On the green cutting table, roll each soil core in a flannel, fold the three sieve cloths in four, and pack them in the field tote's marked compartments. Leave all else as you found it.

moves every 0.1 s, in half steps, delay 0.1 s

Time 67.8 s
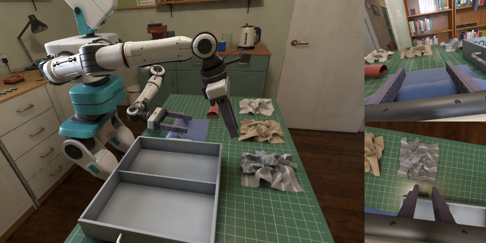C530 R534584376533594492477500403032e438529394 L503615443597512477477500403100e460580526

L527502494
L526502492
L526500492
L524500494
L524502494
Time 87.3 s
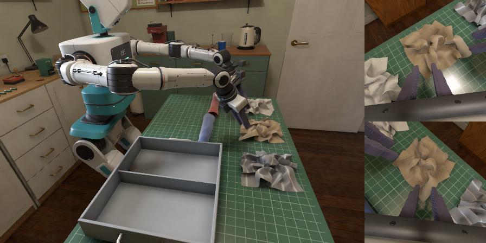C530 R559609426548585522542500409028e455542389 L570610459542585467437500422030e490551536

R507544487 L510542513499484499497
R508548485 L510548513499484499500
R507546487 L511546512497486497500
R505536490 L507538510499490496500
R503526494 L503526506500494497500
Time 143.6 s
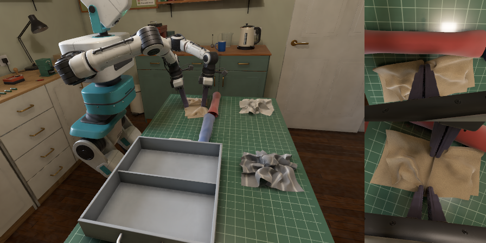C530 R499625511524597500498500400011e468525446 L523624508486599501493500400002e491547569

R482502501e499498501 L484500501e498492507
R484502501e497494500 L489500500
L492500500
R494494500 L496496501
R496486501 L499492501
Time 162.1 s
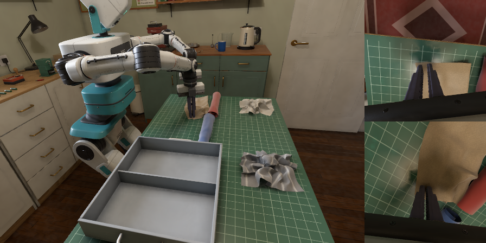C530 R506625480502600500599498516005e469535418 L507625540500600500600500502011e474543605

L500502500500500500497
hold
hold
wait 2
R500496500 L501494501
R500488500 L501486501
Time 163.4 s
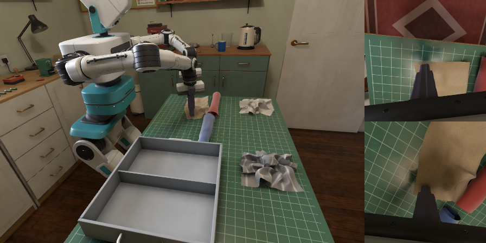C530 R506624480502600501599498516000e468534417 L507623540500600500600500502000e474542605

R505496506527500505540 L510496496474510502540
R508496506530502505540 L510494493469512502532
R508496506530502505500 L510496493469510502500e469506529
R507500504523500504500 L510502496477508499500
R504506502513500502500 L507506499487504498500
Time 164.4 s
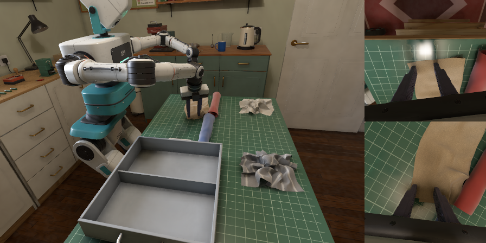C530 R508624482497596527599498515041e465543405 L511624538498596473600500491042e465545614

R499504499501500501500
hold
hold
R497506500499500501497 L497504500500500500497
R493506498499500501496 L494504500
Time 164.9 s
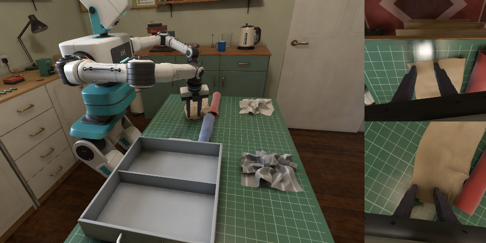C530 R508625482497596528599498515041e465543405 L511625538498596473600500491042e465545613

R493504498500500500508 L493504501
R493504498500500500497 L493504501499500501496
L494504500500500503508
R496504498 L494504500501500501497
R496504498
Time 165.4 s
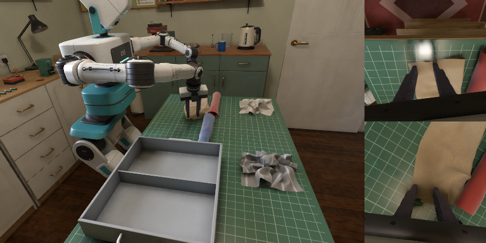C530 R507625482498596528599498514039e465543404 L510625538498596472600500492038e465546614

R493504498 L494504500
R494504500499500501497 L494504500
R494504500 L493504501
R494504500500500500497 L494504503500500500497
R493504498
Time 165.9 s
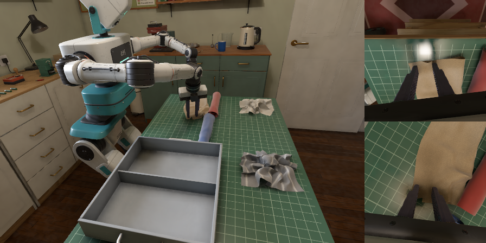C530 R506625481498596528599498514032e465543404 L509625538498596473600500492035e464546614

R494504497499500501497 L496504501500500500497
R496504498 L494504500
R496504498499500501497 L494504500501500501497
L493504501
R496504498500500500497 L496504501500500500497
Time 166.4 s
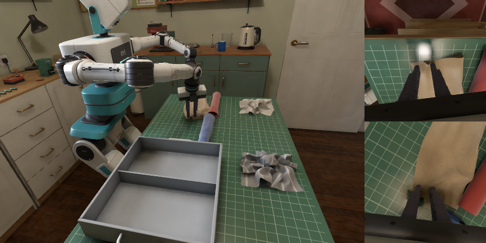C530 R505625481498596528599498514023e464543403 L508625538498596473600500492026e464546615

R493504498 L494504503
R493504498499500501497 L496504501501500501497
L496504501
R496504498500500503497 L496504501500500500497
R494504500
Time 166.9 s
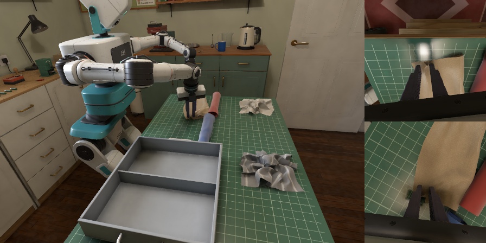C530 R504625481498596528599498514018e464542403 L507625538498596473600500492021e464546615

R494504500500500500497 L496504501500500500497
hold
R496504498499500501497 L496504501501500501497
L496504501
R496504498499500501497 L496504501501500501497
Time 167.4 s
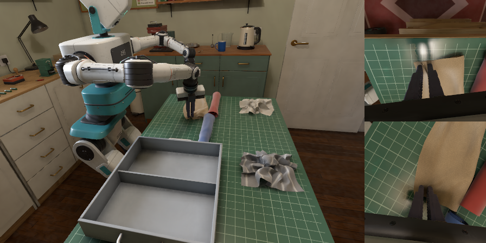C530 R504625481498596528599498514009e464542402 L506625538498596472600499492012e463546616

hold
R499504499500500500497 L499504501499502501497
hold
hold
R499504499499500501508
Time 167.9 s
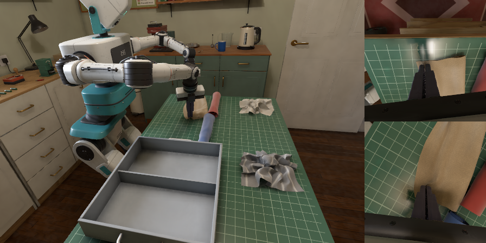C530 R503625481498596528599498514002e464542402 L506625538498596472600500491003e463546616

hold
hold
hold
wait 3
R499504499499498501505 L500504500503500500497
hold
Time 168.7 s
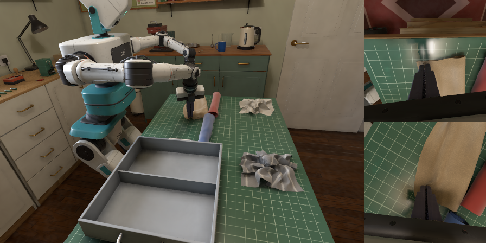C530 R503625481498596528599498514002e464542402 L506625538497596472600500491003e463546616

R499504499500500500500
L499504501500500500505
hold
hold
hold
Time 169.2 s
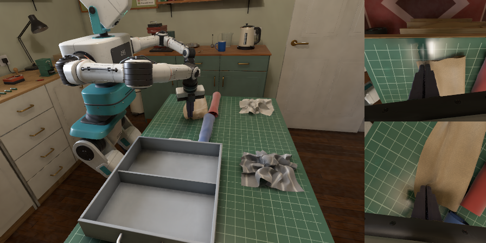C530 R503625481498596528599498514002e463542402 L506625538498596472600500491002e463546616

hold
hold
R499494499499504501500 L500494500
R499482499499510501500 L501480501
R499466499499516501500e496472496 L503464500
R499454499500518503500e493466493 L503456500500502500500
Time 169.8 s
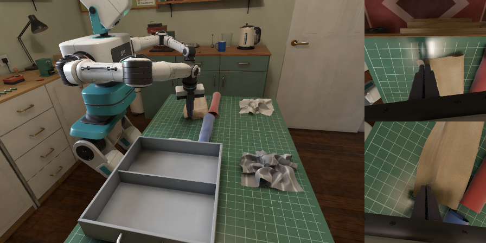C530 R503623481498596528599499511002e463541401 L506623538497596473600500491002e463545616

R500450497500520503500e493464496 L501452499
R500446497499518501500e490466493 L503446497500502500500
R496434496500512500500e488464490 L502434496500504500500
R492422494500508500500 L503422494500506500500
R492418491499506501500 L502418493501506501500
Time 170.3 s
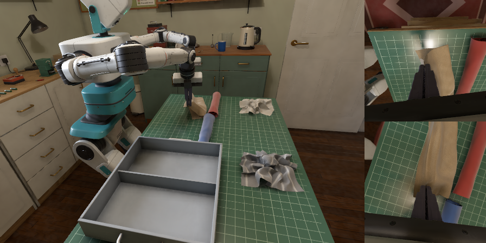C530 R503608480502596528600500494002e461531399 L506608538497596472599500489002e462541616

R489418491499506501500 L502418493501506501500
R487420493 L499418493500506500500
R482422492500504500500 L495420491500506500500
R475426494501508501500 L487428493501506501500e506472489
R468432495500508503500 L480434494501508501500e503468489
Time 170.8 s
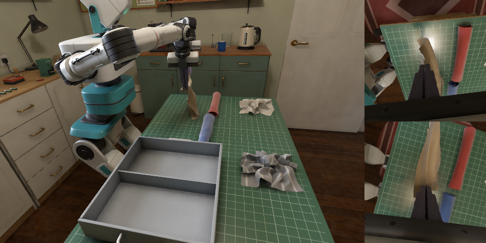C530 R499583478504596528599499488002e456521396 L506583535495596473598500483002e465534613

R459438495499508501500 L476438495500508500500
R455442496499508501500 L472444496500508500500
R449450498500506500500e471466489 L465452495500508500500
R448460500500506500500 L459460497501508501500
R446472501499506501500 L458470502501506501500
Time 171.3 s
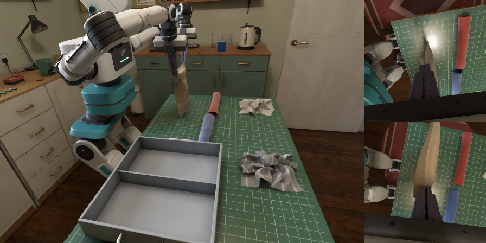C530 R486567477506596527598499481002e448511393 L498567534494596473597500475002e464528612

R448484503 L456484503500504500500
R449492504500502503500 L455490504
R450494506 L456494506501502501500
R459496503500502500500 L463496505
R472498502 L474498502
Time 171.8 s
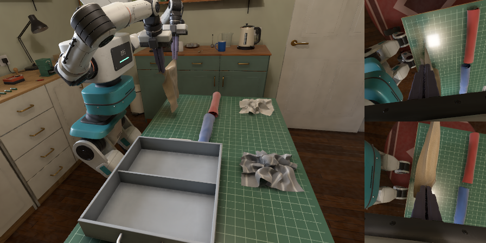C530 R473563478506596527597500478002e443507390 L486563534493596474596500473002e461527614

R484498501 L487500501499502501500
hold
hold
hold
hold
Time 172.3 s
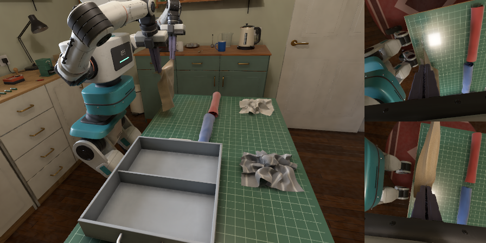C530 R469563478506596527597500477002e442507389 L483563535492596473596500472002e459527615

hold
hold
L499500501
hold
hold
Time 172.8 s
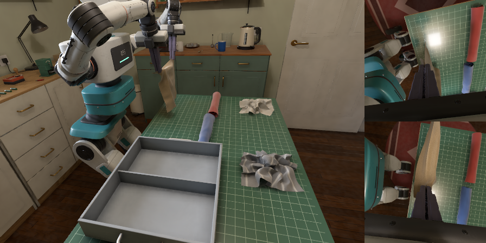C530 R469563478506596527597500477002e442507389 L483563535492596473596500472002e459527616

hold
hold
hold
hold
hold
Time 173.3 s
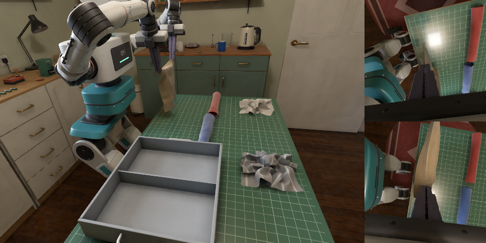C530 R469563478506596527597500477002e442507389 L483563535492596473596500472002e459527616

hold
hold
hold
hold
hold
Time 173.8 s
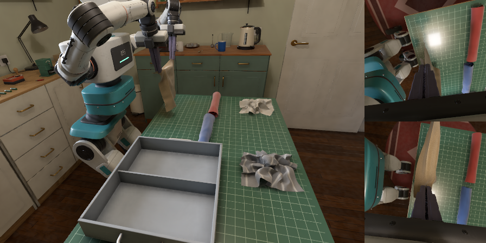C530 R469563478506596527597500477002e442507389 L483563535492596473596500472002e459527616

hold
hold
hold
hold
hold
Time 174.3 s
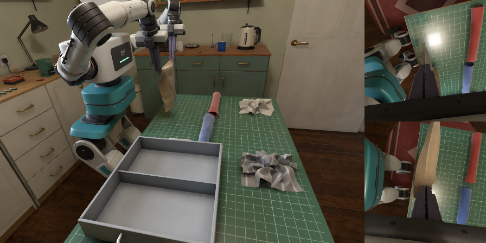C530 R469563478506596527597500477002e442507389 L483563535492596473596500472002e459527616

hold
hold
hold
hold
hold
hold
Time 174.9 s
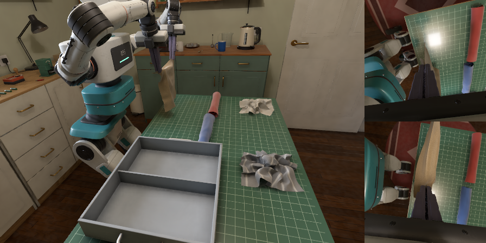C530 R469563478506596527597500477002e442507389 L483563535492596473596500472002e459527616

hold
hold
R503508500 L503508500
R506516497 L507516499e499500501
R509526497 L510524499e499500501
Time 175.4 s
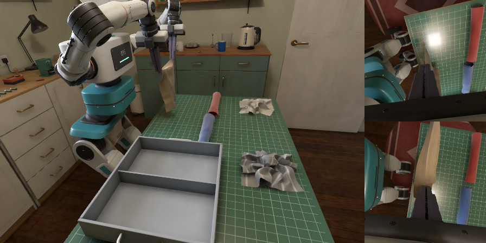C530 R470564478506596527597500477002e442507389 L483564535492596473596500472002e459528616

R513532496 L513530496
R524534494 L523536495
R534534493e508514500 L534536493
R538534491 L540532493
R543532493 L543532493
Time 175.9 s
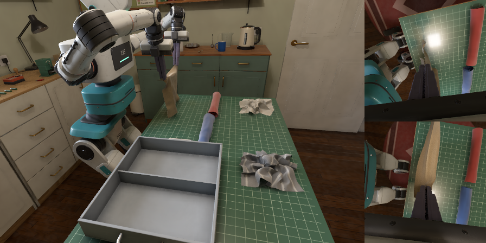C530 R475572477506596527597501477002e444511389 L489572533492596473596501472002e461530615

R543530493 L544530494
R544530491 L545530493
R545530493 L545530493
R545530493500502500500 L548528493e519500482
R545528493 L551528493501502499500
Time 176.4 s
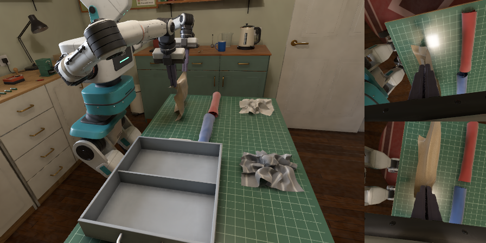C530 R487581475506596527597501477002e449516390 L501581531491596473596501472002e466532611

R547528494499502499500 L550528494
R547526494 L550528494
R545526496500502497500 L551526496499502499500
R544524497501504499500 L547524497
R542522498500504500500 L545522499500502497500
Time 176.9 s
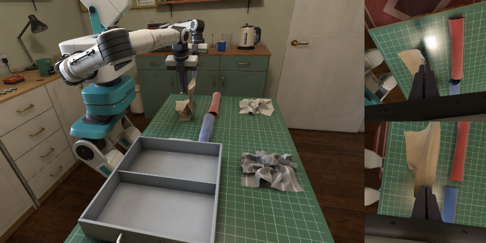C530 R500588474506596527597500476002e454522393 L515588530491596474595501470002e473534605

R540522501e515506519 L544520500
R537520501499502499500 L541520500500502500500
R530516499 L535516500
R521512499500502500500 L525512501501502499500
R511506500 L511506500
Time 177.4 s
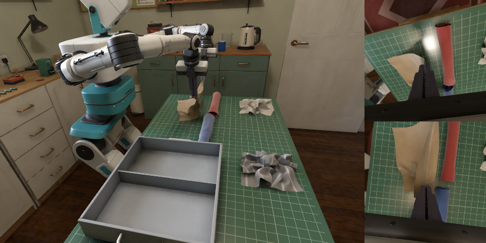C530 R510594474507596526596500474002e458525398 L526594529490596474595501468002e478536598

L503502500
hold
hold
hold
hold
R496500501500504500500 L500498500500502500500
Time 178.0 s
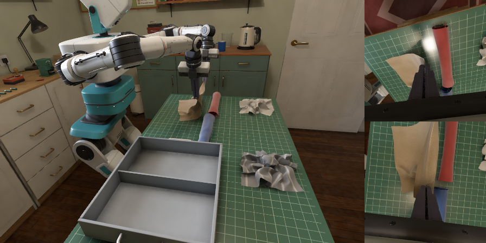C530 R512595474507596527596501473002e459525399 L528595529491596474595500467002e479536598

R489500505500506500500 L501498501500506500500
R480498508500510500500 L500500503500510500500
R477498511500512500500 L499500501500512500500e503494494
R476500512500514500500 L499500501500514500500
R474500511500514500500 L501498501500514500500
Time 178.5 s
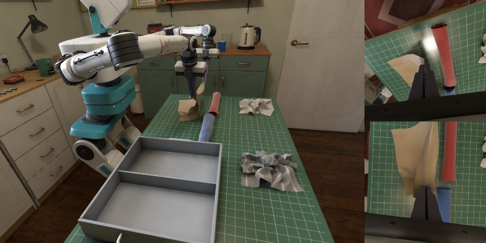C530 R508595476509596526594500466002e458523398 L528595530489596475592500461002e479536597

R474500511500512500500 L501498501500512500500
R474500511500512500500 L499498501500512500500
R478498509500510500500 L499500501500512500500
R486498508501508501500 L501500501500508500500
L501500501
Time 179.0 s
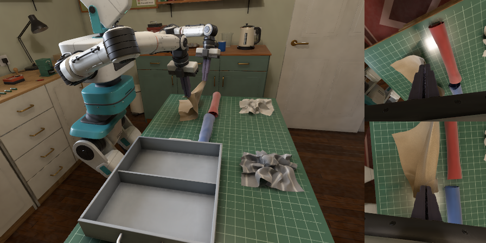C530 R502595478513596525590500456002e456520397 L528595530486596476587500451002e480536595

hold
R499500499499500501500
hold
R500500500
hold
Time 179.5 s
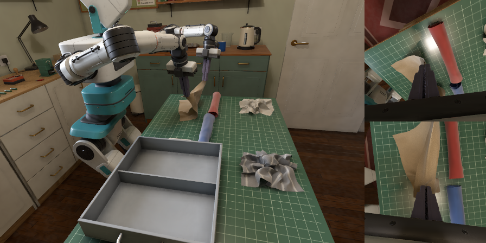C530 R501595479512596525589501454002e456520397 L528595530486596476586500449002e480536595

hold
R501502504 L503502506
R502502511 L505502511500502500500
R505502520500502500500 L507502519
R506502524 L508502523
R506502524 L511502523501502499500
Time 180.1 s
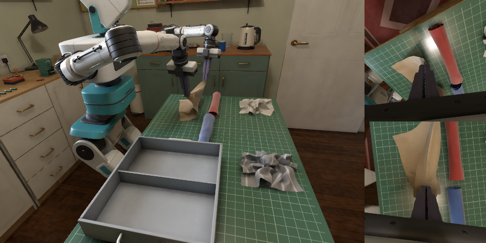C530 R501595482512596525588501453002e457520400 L529595533485596476586500448002e480536596

R508502523500502500500 L511502523
R507500519 L509502519
R502500514 L507502513
R503500506
R501500501 L500500503
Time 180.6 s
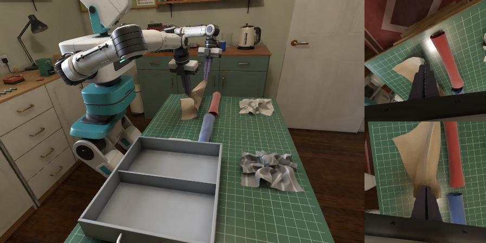C530 R503595487513596524588501452002e460520405 L531595538486596477585500447002e479537597

hold
hold
hold
hold
R504502496499496499500 L497502500500496500500
R512506492499490499500 L493506501500492500500
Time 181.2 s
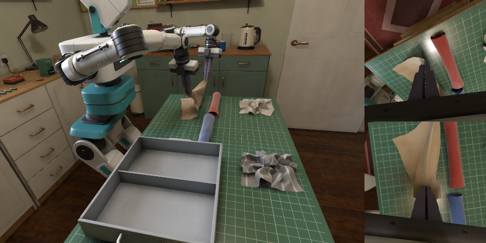C530 R503595488513596525588501452002e460520405 L531595538486596477585500448002e479537597

R519510491500486500500 L490510504500486500500
R523512489500482500500 L489512502500480500500e485496519
R524514488500480500500e506518500 L486512502500480500500
R524514488500478500500 L486512502500480500500
R524514488500478500500 L487514501499478501500
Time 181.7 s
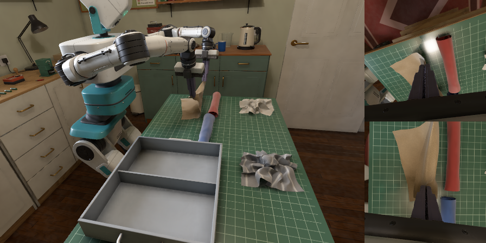C530 R509598485509596526595500467002e462525405 L528598539490596475593500462002e476537602

R526516489500480500500 L487516501499480501500
R529516490500480500500 L490516501500480500500
R531518490500480497500 L492518500500480500500
R534520490500482497500 L492520497500480500500
R533522491500482500500 L492522497500480500500
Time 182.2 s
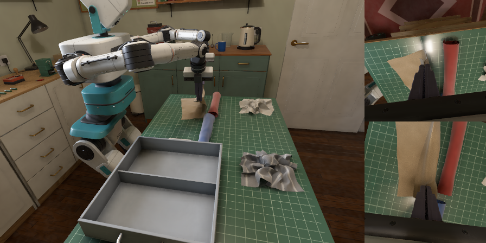C530 R517603482504596528599500487002e464531407 L525603539495596473598500481002e472539607

R523524492500482500500 L489522497500482500500
R511526495499484499500 L484524498500486500500
R499524496499490499500 L477524499500490500500
R487524498500494500500 L472526499500494500500
R480526497500496500500 L469526499499496501500
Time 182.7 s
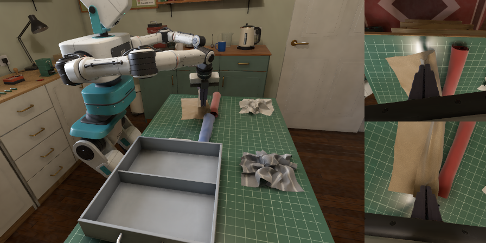C530 R520610480500596528600500501002e467537410 L520610538499596473600499495002e469541610

R476526498500496500500 L470526501500496503500
R475526499 L472526502
R475526499 L470526501
R475526499 L472526499
R473524498 L475524499
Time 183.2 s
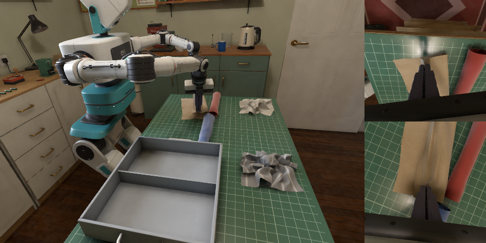C530 R514617480499596528600500503002e465539406 L512617538499596472600500497002e465544614

R477520499 L479520501
R484514501 L484514501
R492508500 L491508503
L499502501
hold
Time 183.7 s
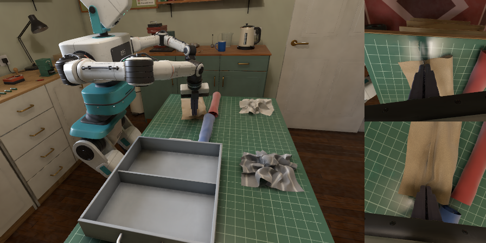C530 R509621480499596528600500503002e464541403 L508621538499596472600501497002e463545615

hold
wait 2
R504500499 L503502500
R507502499 L506504500
R508506500 L510506502
R510508502 L510508502
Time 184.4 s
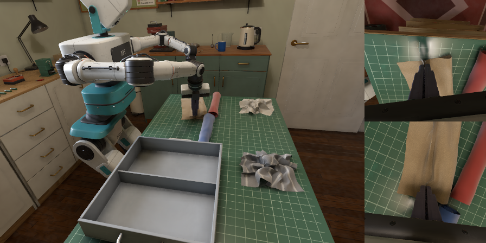C530 R510622480499596528600500503002e464541404 L509621538499596472600501497002e464545615

R511510500 L510510502
R508510500 L508510500
R506510500 L506510500
R504510499 L503508500
R501506499 L501506501
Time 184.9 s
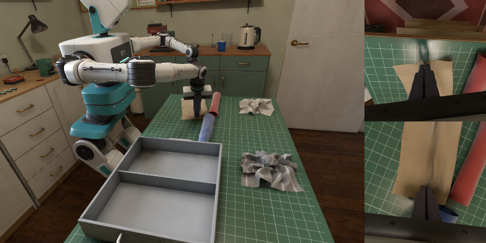C530 R512624480499596528600500503002e465543405 L511624538499596472600501497002e465546614

hold
L501502501
hold
hold
R493504498499500501526 L492502500501500499537
R484504498 L480502499
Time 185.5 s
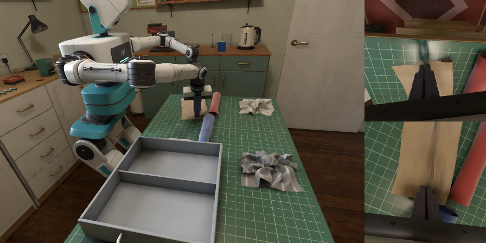C530 R512624480499596528600500503002e465543405 L511625538499596472600500497002e465546614

R482504498e497492494 L476502501
R484504498500500500500e497490494 L479502501
R486504500 L483502499
R489504500 L486502500
R489504500 L487502498
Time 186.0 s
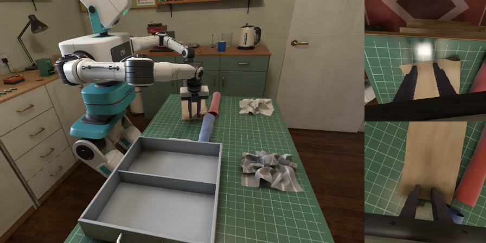C530 R509625480500596528600500503028e464542404 L506625538500596473600500497039e463546616

R489504500 L490502498
hold
L497502500
hold
hold
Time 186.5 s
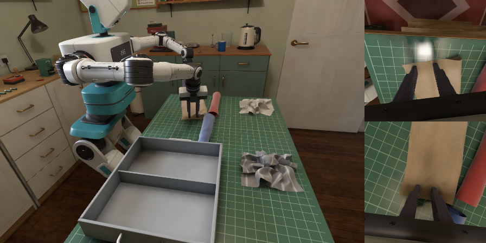C530 R507625480500596528600500503028e464541403 L504625538499596473600500497039e462546617

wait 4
R497496500 L499494499
R497486500 L499484499
R498474504500502500500 L504472496500502500500
R497470506500504500500 L507470496500504500500
R497480506 L506480497
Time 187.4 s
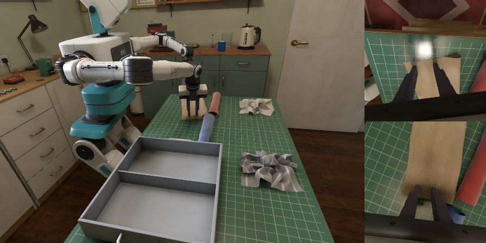C530 R507622480499596528600500502028e464540402 L504621538499596473600500497039e462545617

hold
hold
R500500500
R499498501500504500520 L503500497500504500497e503492497
R491494511500524500500 L513494488501524499500
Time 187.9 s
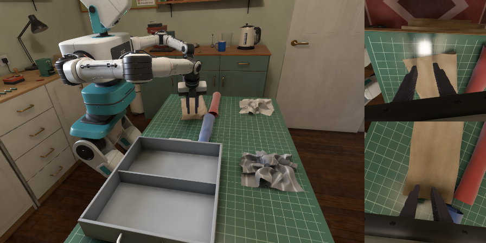C530 R507619481500596528600500501028e464538403 L505619537499596473600500495039e462545616

R484488524500544500500 L528486477506548497500
R481486529501554499500 L535484470507556496500
R479488531501556499500 L538486470507556496500
R476488530501556501500 L538486470507558496500
R476488530501556501500 L538486470507558496500e546490438
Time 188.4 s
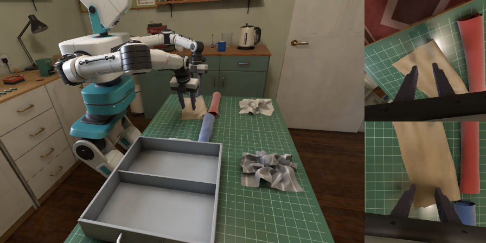C530 R502616488513596526591499458048e463532404 L513615531490598481587499451036e474543605

R481492532501556499500 L535490467504556496500e540486438
R485496533501556499500 L529494464504556496500
R489502538501556501500e511474561 L521500461504554496500
R495504541500558500500e513478573 L514506457502554496500
R496508542501558499500e513488575 L511508454500554497500
